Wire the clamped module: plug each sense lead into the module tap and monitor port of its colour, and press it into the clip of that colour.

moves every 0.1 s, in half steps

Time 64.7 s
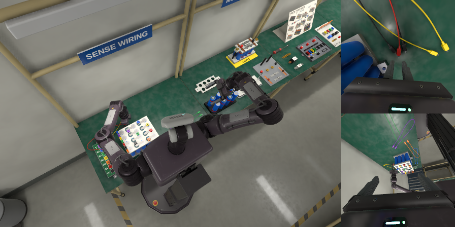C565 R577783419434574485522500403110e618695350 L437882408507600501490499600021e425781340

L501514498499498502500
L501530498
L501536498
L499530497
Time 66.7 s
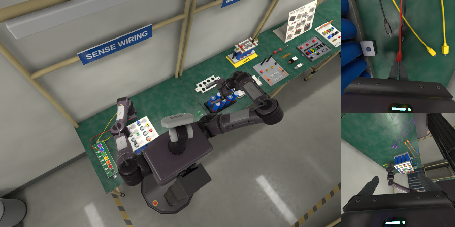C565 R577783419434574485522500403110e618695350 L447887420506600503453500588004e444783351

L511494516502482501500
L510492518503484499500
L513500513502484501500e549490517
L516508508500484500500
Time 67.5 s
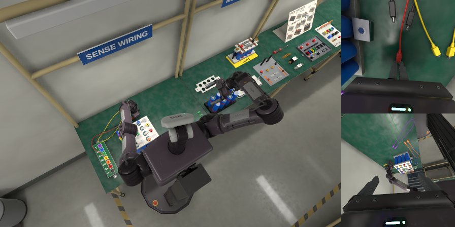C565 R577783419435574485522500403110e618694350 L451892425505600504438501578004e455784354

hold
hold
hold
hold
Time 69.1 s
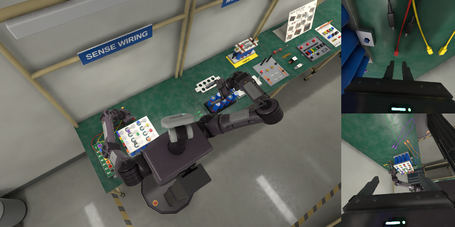C565 R577783419434574485522500403110e618694350 L446880421544583534438500578021e432799328

L500498496
hold
hold
L503514492500504500500
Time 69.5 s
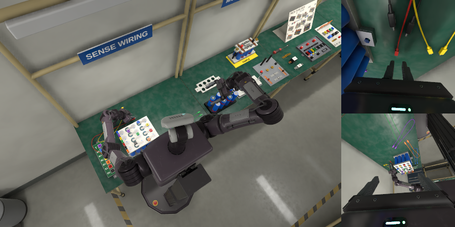C565 R577783419434574485522500403110e618694350 L446881421544583534438500579021e432799328

L505530489500510500500
L505532489500510500500
L503530492502506501500
L502526494
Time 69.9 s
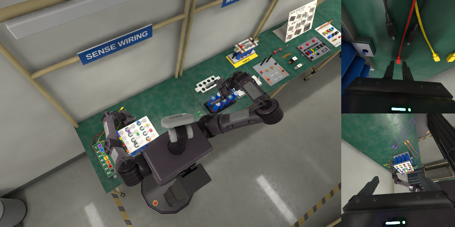C565 R577783419434574485522500403110e618694350 L447888419546583532443500582021e435797333

L500520496500502500479
L499510497
hold
hold
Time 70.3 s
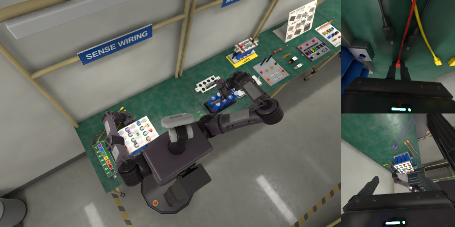C565 R577783419434574485522500403110e618694350 L447891419546583531444500583011e437795338

hold
hold
L500492496
L502466497
L500436496
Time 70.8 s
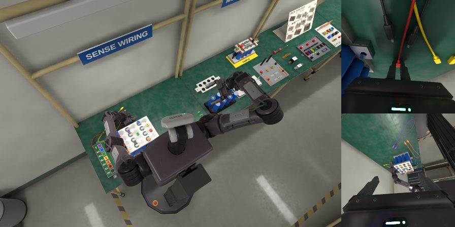C565 R577783419434574485522500403110e618694350 L447888419546583531443500582011e435797334

L499402494
L500378496
L496366495501500503500
L488366490500502507500e453470484
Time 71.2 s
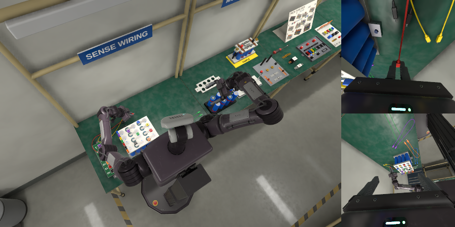C565 R577782418434574485522500403110e618694350 L446864419544584532443499582011e427798324

L466380476498504522500e432444484
L442396460497504538500e419422481
L420414443495506552500e419408474
L406430432493506562500e428398475
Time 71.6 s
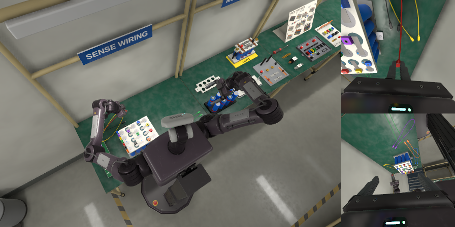C565 R577783419434574485522500403110e618694350 L434841411521593529447486584011e411784319

L404436431494506565500e441400476
L409436434497506560500e453398477
L417428430502502549500e457402456
L422418421508500536500e465414429
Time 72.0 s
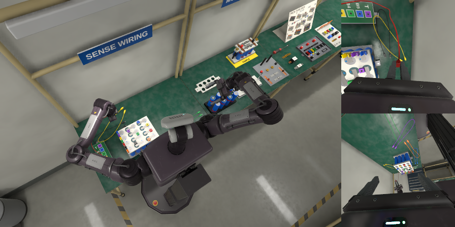C565 R577783419434574485522500403110e618695350 L415826396480594528461466586011e399762310

L438412415515500517500e473436394
L455408411522498500500
L471406412529496485500
L480404413532496476500
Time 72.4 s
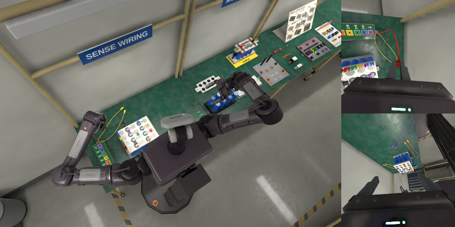C565 R577782418434574485522500403110e618695350 L404807378476588541460452578011e396751281

L486402415535496468500
L489398417534498465500
L489396417536500463500
L489396414537500462500e609488368
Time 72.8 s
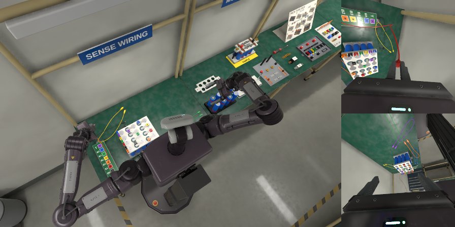C565 R577782418434574485522500403110e618695350 L402788361493580560447446565011e412744243

L489396414535500461500
L489394414533500460500
L485394412532500461500
L485394412532502461500
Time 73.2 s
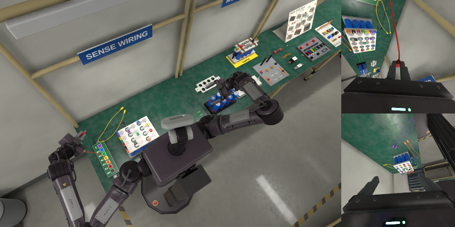C565 R577782418435574485522500403110e619695351 L399763340515559580429450550011e432746225

L484392411533502460500e543524478
L486406415529502462500e529524488
L498480444509502475500
L511562479487502487500
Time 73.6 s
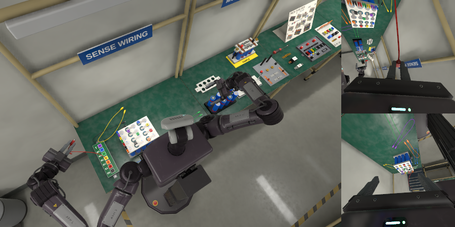C565 R577782418435574485522500403110e619695351 L397748323527539588418461543011e441749221

L520614499473504494500
L523632505468504498500
L524638506464504501500
L524638504464504501500e475476510
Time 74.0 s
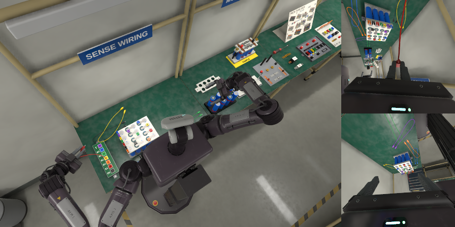C565 R577782418435574485522500403110e619695351 L401772324531554578418473551011e441743221

L525636502464504501500e464484515
L525636502464504501500e454490523
L524634504467504500500
L527632506467504500500
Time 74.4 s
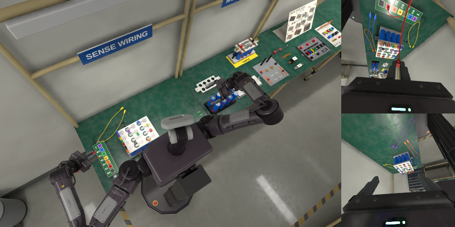C565 R577782418435574485522500403110e619695351 L406802325534573560420488559011e431741226

L542624515471502500500
L560610529478502500500
L578588546489500502500
L587568556496500502500
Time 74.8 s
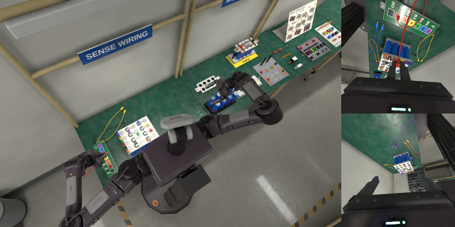C565 R576782419435574485522500403110e619695351 L419831332535583544422500562011e418742236

L581550559
L567538558
L558532561
L552528563
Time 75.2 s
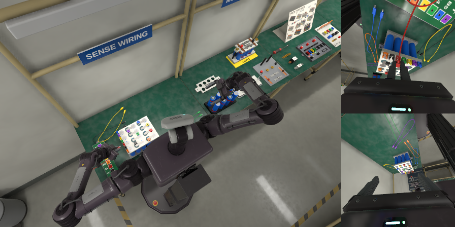C565 R577782418435574485522500403110e619695350 L435841345535583544422500562011e408748249

L547528556
L541528550
L538530541
L535528534e479520558
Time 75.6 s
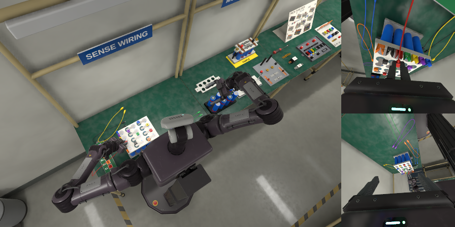C565 R577783419435574485522500403110e619695350 L444847357535583544422500562011e401755263

L543510537503502502500e482516553
L552488538508504505500
L546486525522514514500
L530490512540524523500
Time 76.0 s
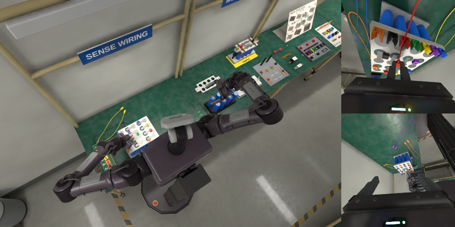C565 R577783419435574485522500403110e619694350 L454848365533581549425491566011e398758271

L522492502550530530500
L522492500552532534500
L521492501553534536500
L522490502552532541500
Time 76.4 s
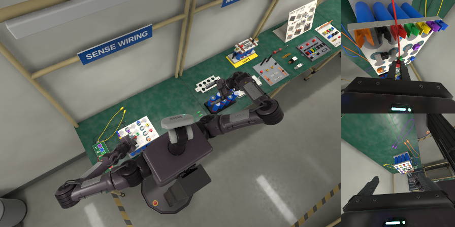C565 R577782418434574485522500403110e619695350 L459846366529566569450449570011e400760266

L524490504548530548500
L526492505543528552500e500530519
L527492506539528554500
L526490505537526557500
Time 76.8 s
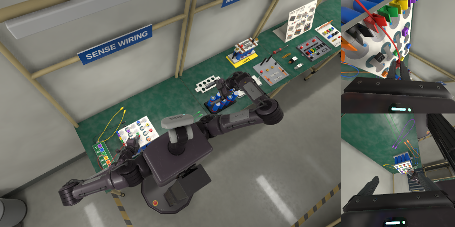C565 R577783419435574485522500403110e619695350 L465844367524551583489417555011e401767268

L527490503532526561500
L528490504528524563500
L528492504521522566500
L527492506516522567500
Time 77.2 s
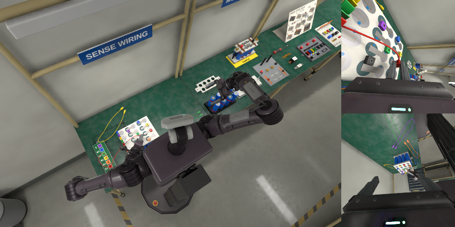C565 R577782418435574485522500403110e619695350 L471843368517543588539415534011e402775274

L527490506510522569500e509536537
L528490504508522569500e512538541
L527492503502522568500
L527492503494522568500
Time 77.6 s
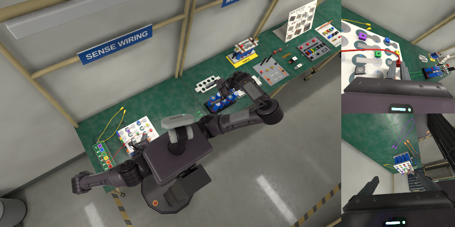C565 R577783419435574485522500403110e619695350 L477841370509546588581445520011e405784281

L524492504490520563500
L519494503490516556500
L512496500494510534500
hold
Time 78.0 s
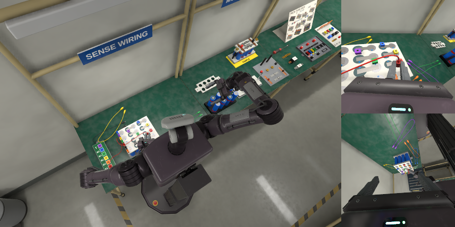C565 R577783419434574485522500403110e619695350 L481840371500554584597480512011e410792289

hold
hold
hold
hold
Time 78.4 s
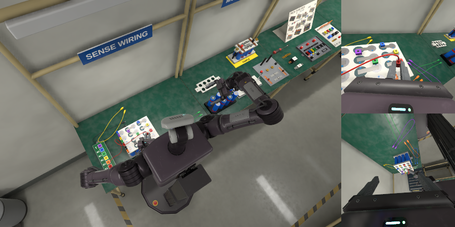C565 R577783419435574485522500403110e619695350 L481840371500554584597481512011e410792289

L506496499497506515500
L512496500496510528500
L510502499495508526500e530534510
L506510499496504517500e524526496
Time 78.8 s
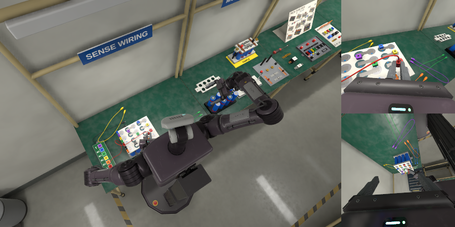C565 R577783419434574485522500403110e619695350 L483840371497556583600496507011e414797291

L501508498499502509500
hold
hold
hold
